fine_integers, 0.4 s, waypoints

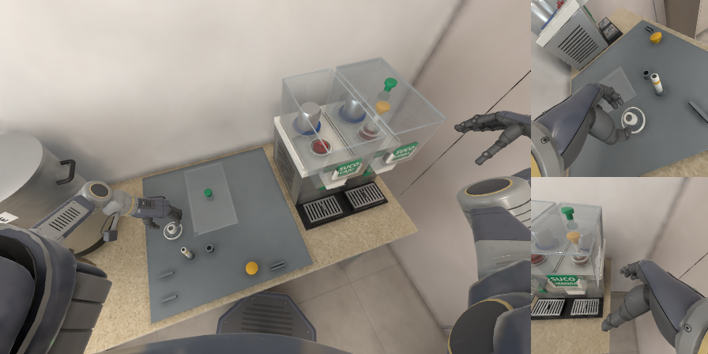R 561 -496 356, -4 50 -87, 100 8 0, 96, tips 15 -12 123, 21 106 124, 4 106 125, -13 107 122, -28 104 102. L 351 365 90, -6 1 -100, -41 91 3, 48, tips 15 -16 124, 24 -79 125, 6 -78 125, -10 -40 66, -21 -39 60. Base. Head 6 57. Camera 103 7 821, 54 5 -84, 10 -100 0
56099,-49618,35618,-18464,-19936,-4902,9600,1496,-1205,12306,2111,10567,12423,396,10634,12532,-1254,10670,12162,-2814,10437,10222,35065,36529,9029,6496,-30151,-310,4775,1506,-1574,12420,2366,-7852,12536,636,-7846,12500,-956,-4008,6569,-2129,-3901,6009,0,0,0,987,9983

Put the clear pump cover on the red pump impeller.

56097,-49607,35621,-18464,-19936,-4902,9600,1492,-1200,12307,2112,10562,12425,393,10631,12533,-1256,10666,12164,-2815,10434,10224,35049,36244,5028,6496,-30151,-305,4822,1510,-1515,12422,2400,-7853,12522,634,-7863,12504,-961,-3998,6501,-2107,-3906,5946,-3,-2,3,993,9982
